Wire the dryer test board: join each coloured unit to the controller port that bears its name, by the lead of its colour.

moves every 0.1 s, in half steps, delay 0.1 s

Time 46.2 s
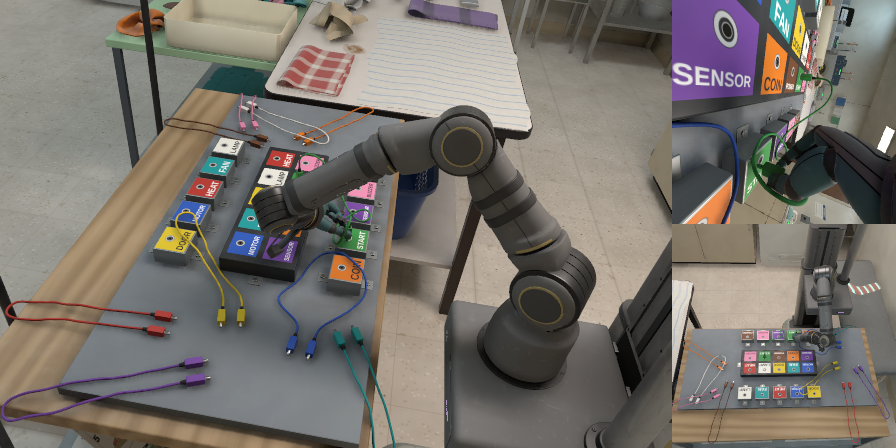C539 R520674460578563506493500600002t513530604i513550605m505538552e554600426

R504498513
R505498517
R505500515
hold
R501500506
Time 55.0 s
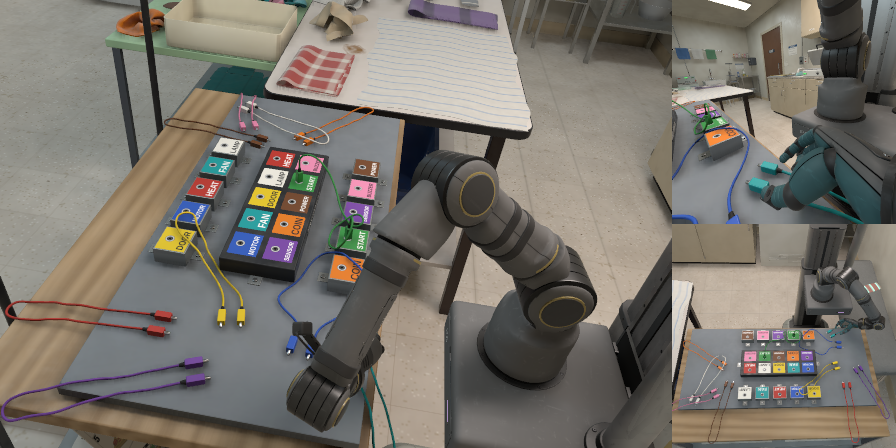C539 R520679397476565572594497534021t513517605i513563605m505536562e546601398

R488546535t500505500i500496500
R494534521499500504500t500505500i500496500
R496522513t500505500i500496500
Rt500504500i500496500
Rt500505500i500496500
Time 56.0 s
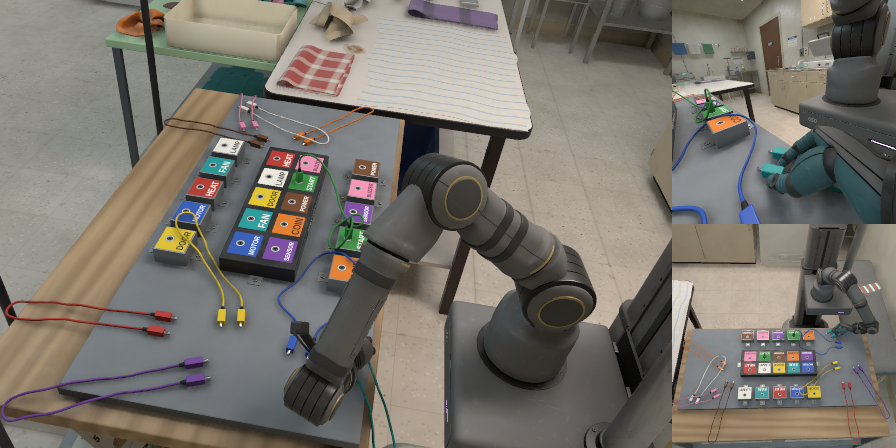C539 R518687402474565571594501534002t513529605i513552606m505536562e544604399

Rt502517493i503484494m500500497
R499484504t503524489i504477489
R493456509498498498500t503524489i504476489m500500497
R486420525491488495500t503524489m500500497
R475386545480476491500
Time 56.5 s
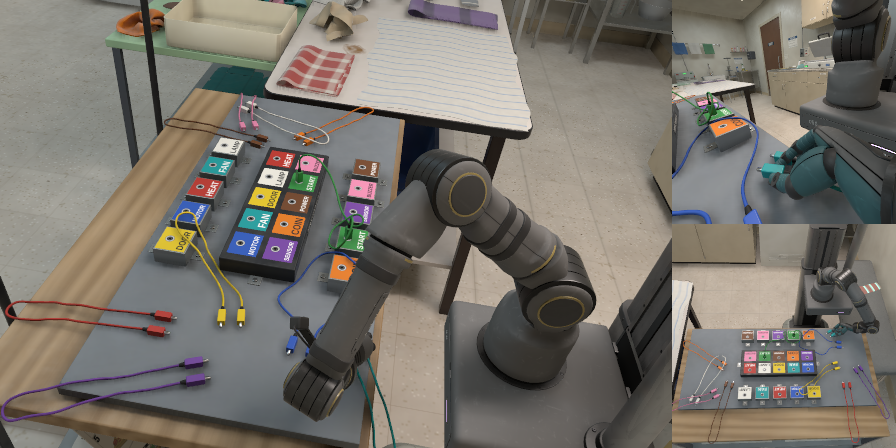C539 R518684403474566571594501534000t513531604i514551605m505536559e545602400

R466374563471464487500m500500497
R460376574467456484500
R459394576466452478500
R457410577467450475500m500500498
R455428577467448471500
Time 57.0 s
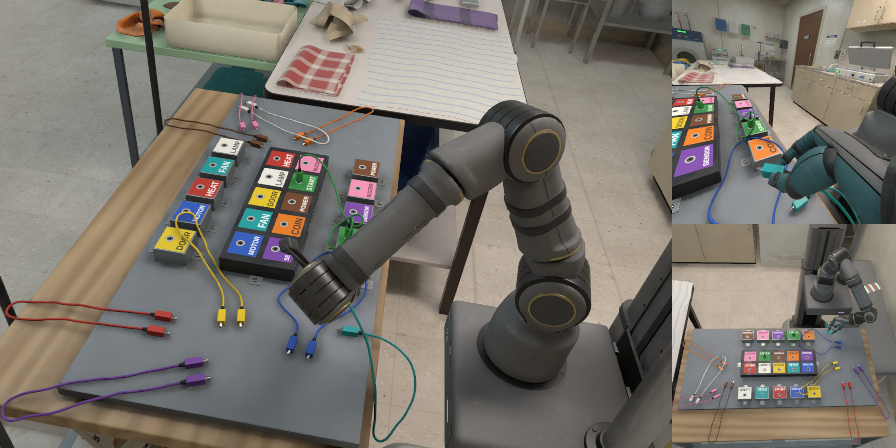C539 R510661415466581547582501557000t513532604i514551605m506536555e565587405

R451444580468446467500
R449462582469444463500t504524489m500501499
R446476587470440458500
R442488587472438454500
R440494588475438452500
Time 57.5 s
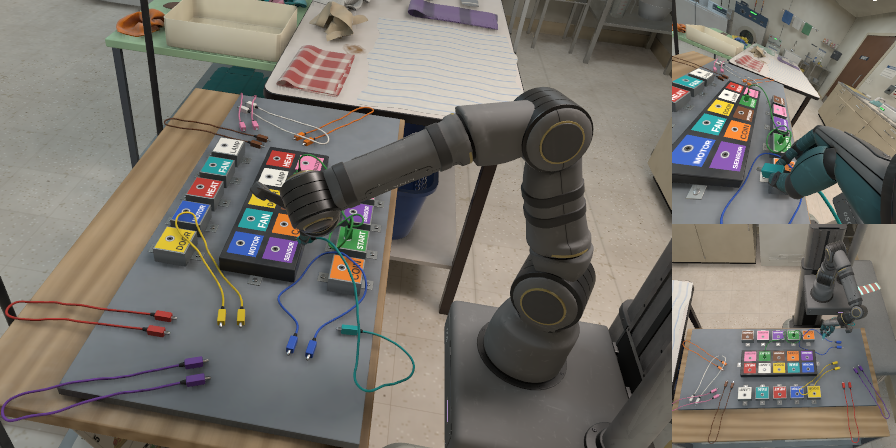C539 R501652430476596516555500583000t513532604i514551605m506537553e573584408

R440498586481438449500
R440500586485436448500
R441502583489436447500
R441502581493436446500
R441502579499438445500
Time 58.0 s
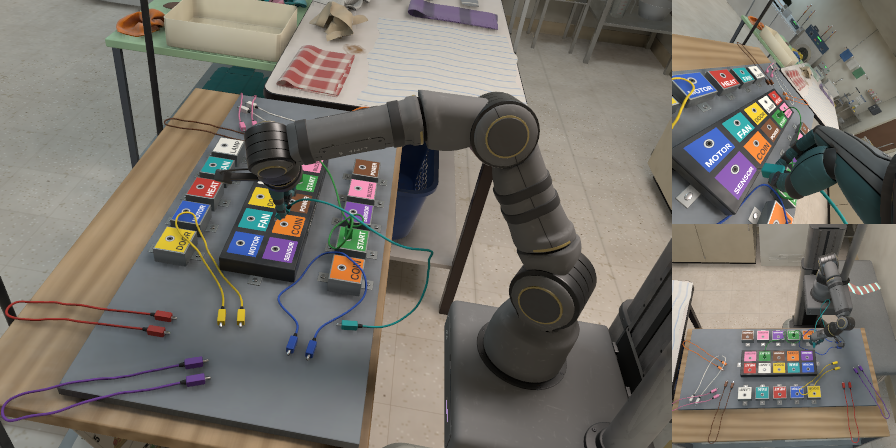C539 R490652446510600500515499599000t513532604i514551605m506537553e563591419

R441502579505438446500
R442504577509438446500
R444506575513436447500
R444516573519436448500
R445534570524436451500
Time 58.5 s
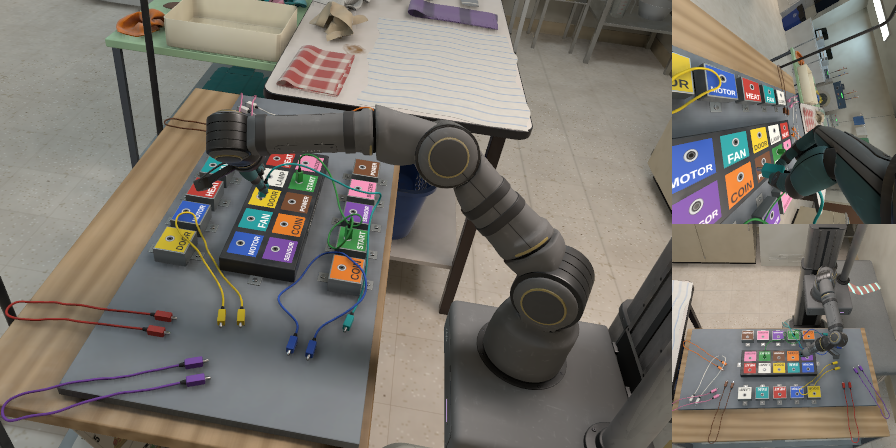C539 R479652462543589515471498596000t513532604i514551605m506537553e548605424

R453560557521446460500
R470584536516464475500
R485592517
R495582505
R500558502
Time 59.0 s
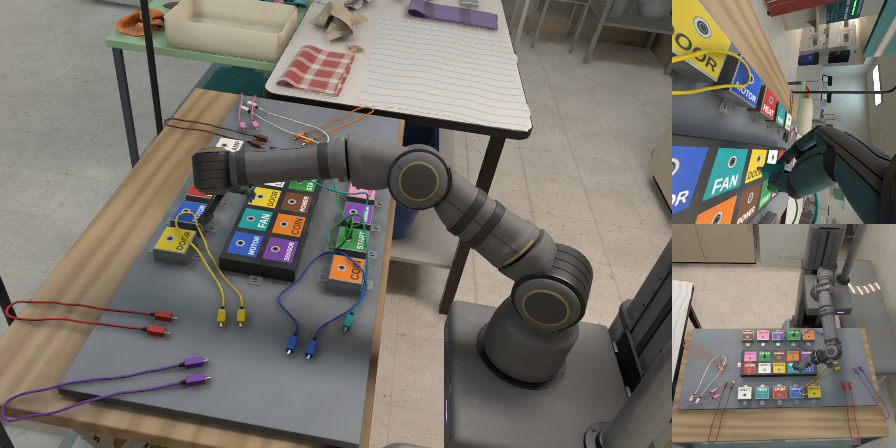C539 R472665472554575538445497583000t513532604i514551605m506537553e541616425

R500532500500500500500
hold
hold
hold
hold
R502502498503500508500t505523489i504476488
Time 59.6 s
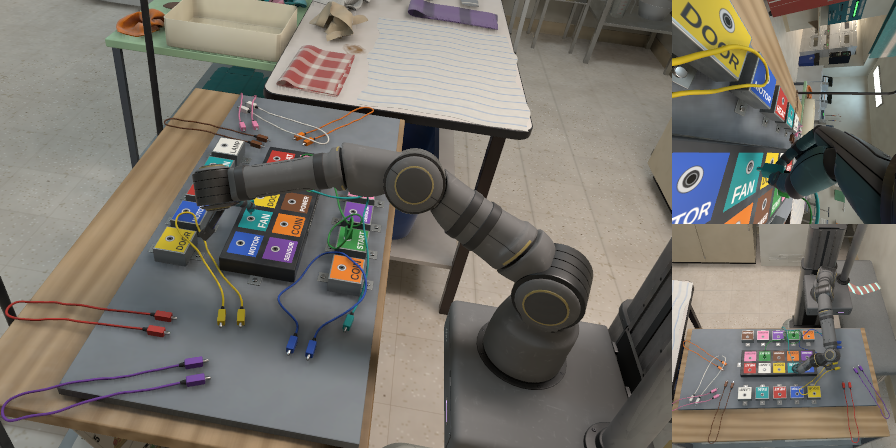C539 R472671472554575538445497583000t513532604i514551605m506537553e540618425

R503506495506500513500
R505508495
R504508497
hold
R500504500t500523489
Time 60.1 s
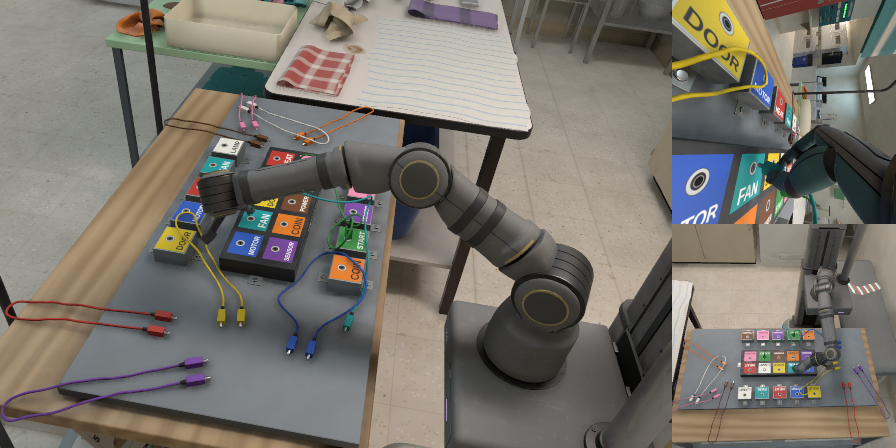C539 R473672471550577540445492583000t517532604i513550605m506537553e541616425

hold
hold
hold
R500498502493500493500t499523489
R501496504485500484500
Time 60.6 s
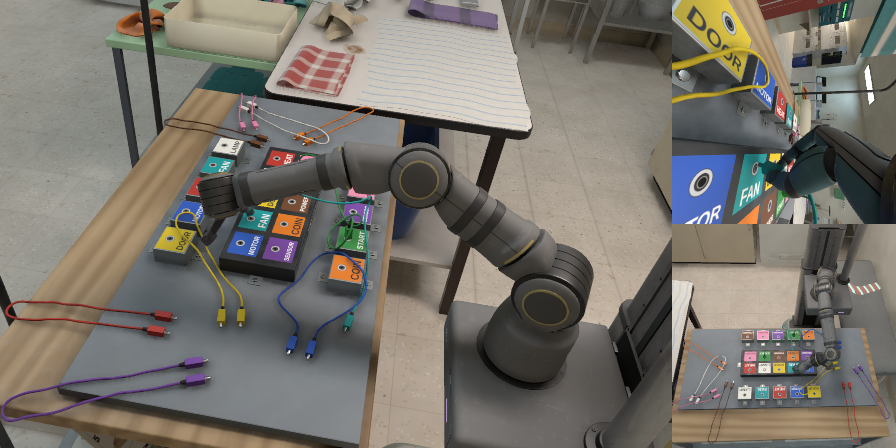C539 R472673471550577540445492583000t517532604i513550605m506537553e541616425

R499494506478500477500
R499494504478500477500
R499496504483500483500t498523489
hold
hold
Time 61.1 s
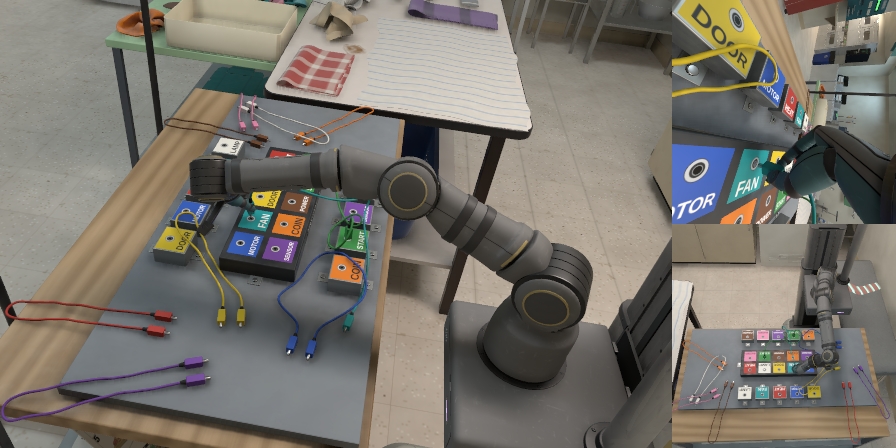C539 R473672472559574531445509583000t516532604i513551605m506537553e538622425

hold
hold
hold
R500498500
hold
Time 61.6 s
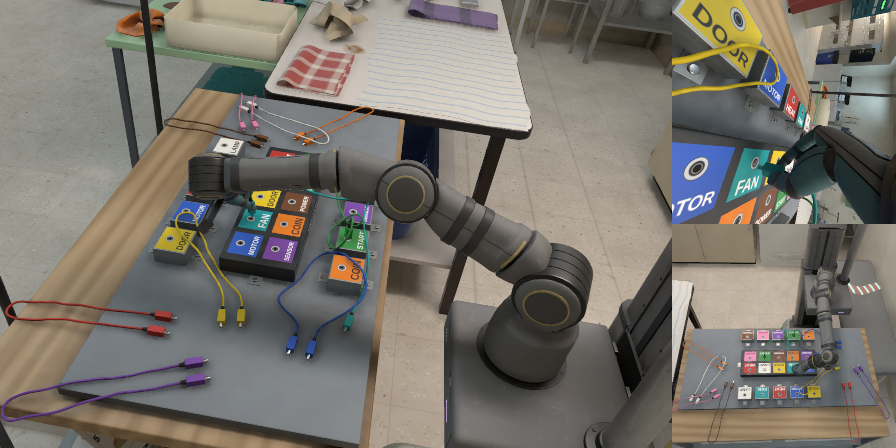C539 R473672472560574530445511583000t514531604i513551605m506537553e538624425

R500500500503500506500
R502502498509500515500
R502504498509500517500
R504502497506500513500
R502502500
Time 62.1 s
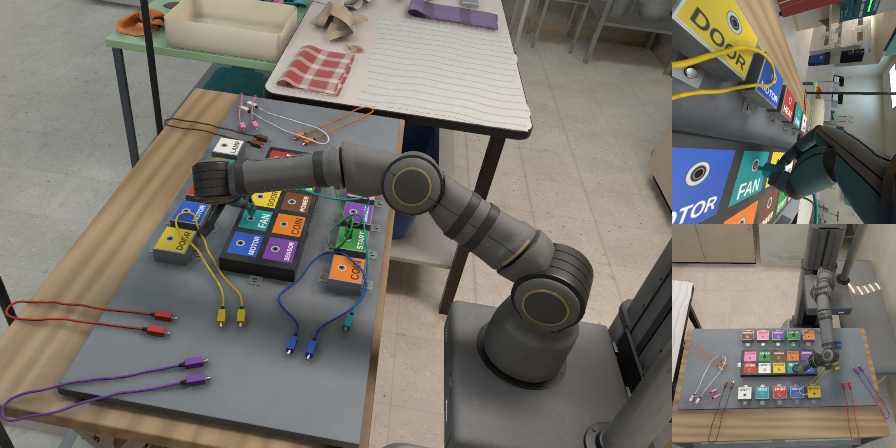C539 R473672472555577533445504583000t513531604i513551605m506537553e539620426

hold
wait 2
R500500502503500504500
R500500502503500508500
R500502502
hold
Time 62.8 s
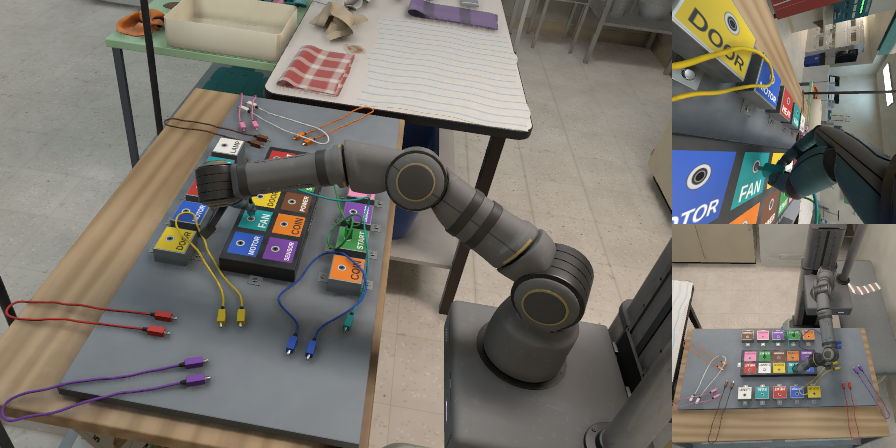C539 R473673472553578534445501583000t513531604i513551605m506537553e541618426

R500506502
R500506502
R500510502
R500510500
hold
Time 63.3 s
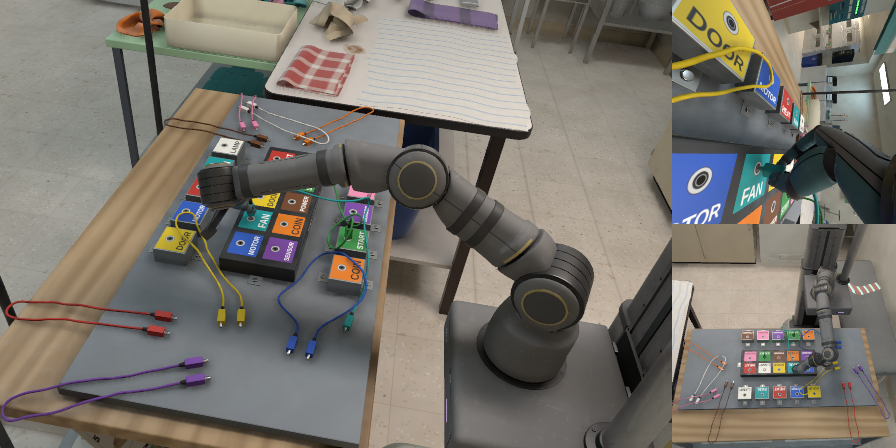C539 R472674472551579535445499583000t513531604i513551605m506537553e541618427

hold
hold
R502510498t504525488i506473486
R504516497t504526487i506472485
R505520495500496500500t505527486i506472484
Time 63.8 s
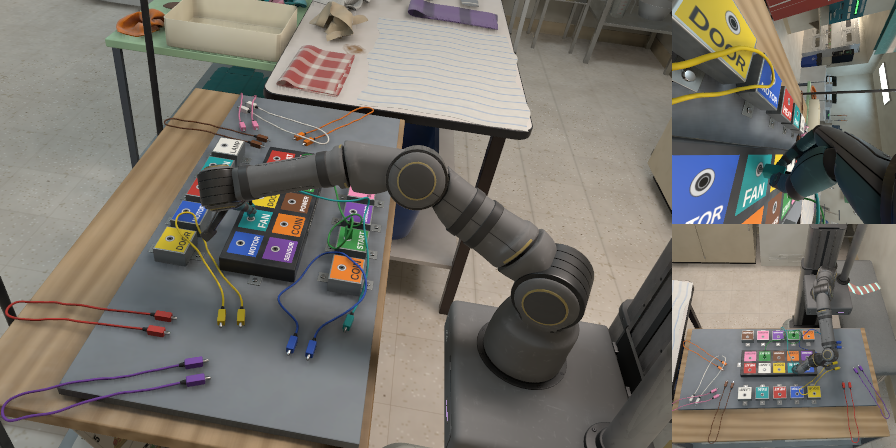C539 R472674472551579535445499583000t511532604i513551605m506537553e541618427

R505522495500490498500
R505520495500482498500
R505520495500474498500
R505520495498468498500
R505520495498464498500t508525488
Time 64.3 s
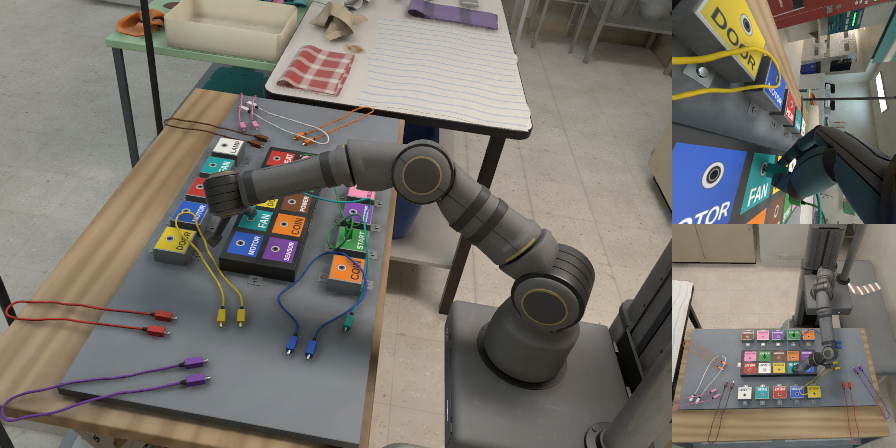C539 R473676472548578540439498579000t509533603i513552605m506537553e543615427

R506522497498462498500
R506520497498462498500
R504508499498472498500
R502502502
R500500502
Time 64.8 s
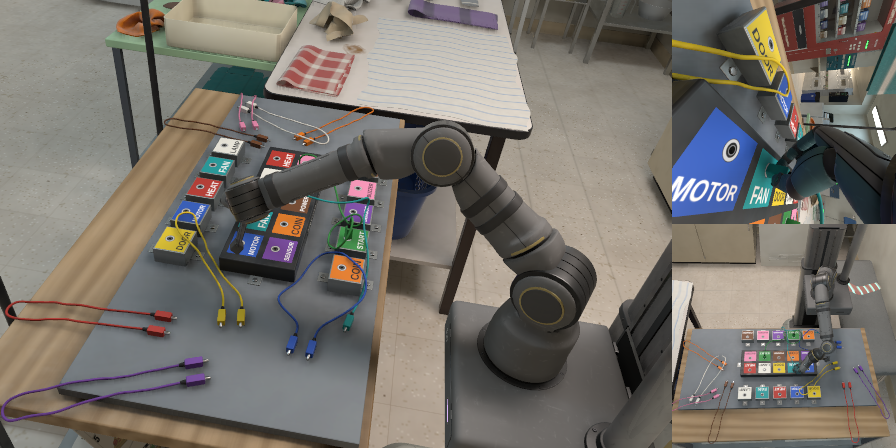C539 R473677471537578550421498562000t510533603i513551605m506537553e549607429

hold
Rt507526487
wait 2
R500500502t504514495i503484494
R500498502t499500500i500499500
Rt500499500i500501500
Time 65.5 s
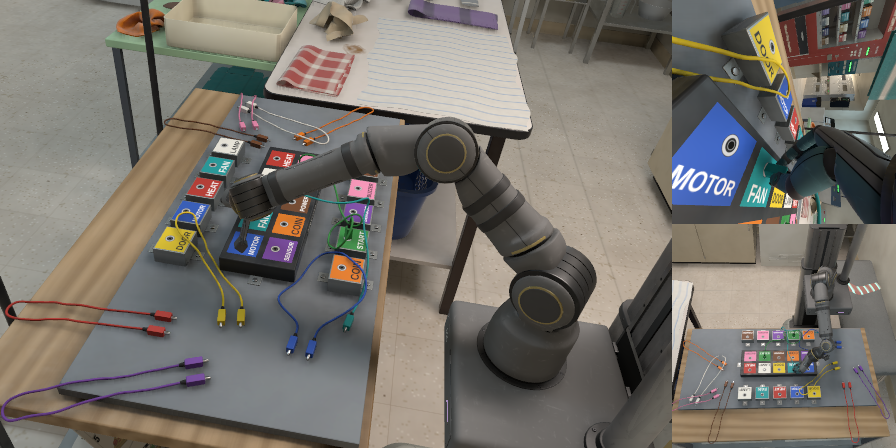C539 R473677471536578551420499560000t511532604i514552605m506537553e550607429

R500498500t500499500i500501500
R498492498t500499500i500502500
R494482491t500498500i500502500
R487462482t501491500i500506500m500499503
R481444473i499504500m500500505
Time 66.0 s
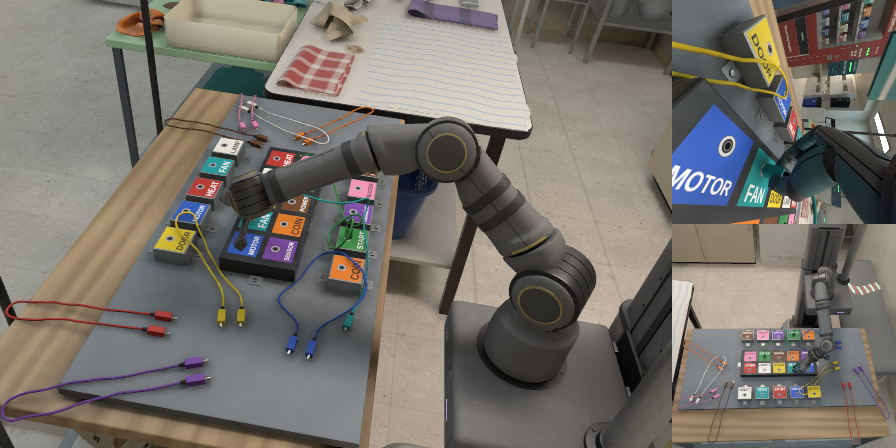C539 R472675471536578550420499560005t511528604i513555605m506537553e550606429

R478434469i499502500m500500505
R478436469m500500505
R484454476m500500504
Rm500499503
Rm500500502
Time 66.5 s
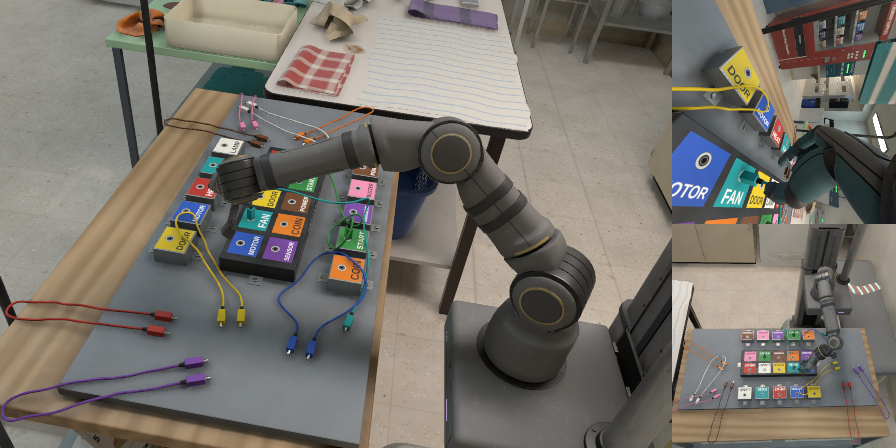C539 R469664465536578550420499560014t512521604i512558605m506537561e550605426

hold
R500498500
hold
R502486500t500494500i500506500
R503462495500498500500
R513446483t501495500
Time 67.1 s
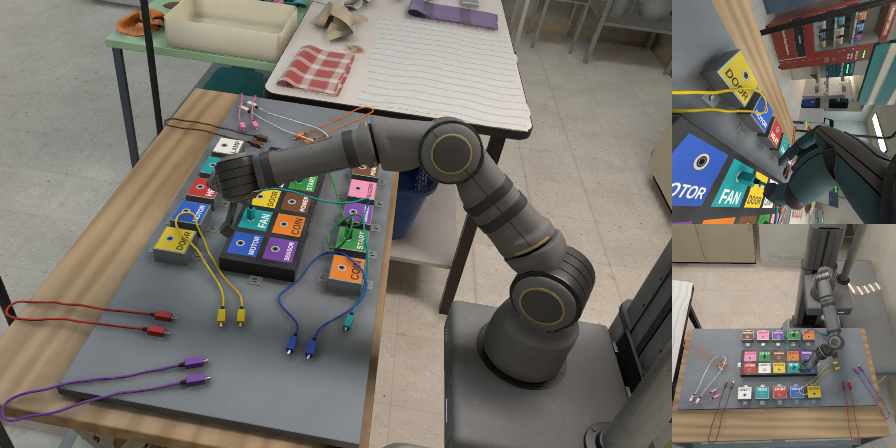C539 R468662465536578551420499560018t512518604i512561605m506537562e550604426

R528442463500494498500
R536454451
R536468451500494498500
R526482465500496498500
R515492481
